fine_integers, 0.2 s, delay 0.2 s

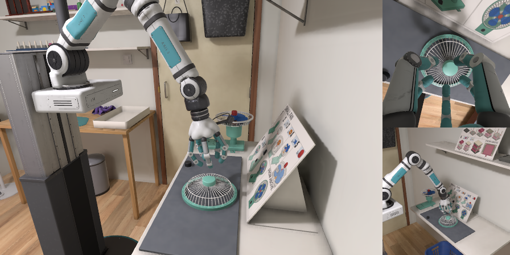R 615 -120 1029, 21 -4 -98, -54 -84 -8, 56, tips 0 -36 146, 35 -11 147, 21 29 147, -21 29 146, -34 -11 146. Base. Camera 683 -852 1405, -17 93 -33, 99 16 -3
61548,-11967,102850,-29767,8798,-3377,5629,0,-3599,14642,3461,-1093,14683,2124,2940,14673,-2146,2912,14626,-3383,-1112,14617,0,0,0

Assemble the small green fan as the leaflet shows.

61054,-14188,100155,-29973,9567,-57,5590,0,-3639,14641,3472,-1088,14678,2073,2894,14666,-2156,2913,14621,-3394,-1109,14612,-1,-2,-1
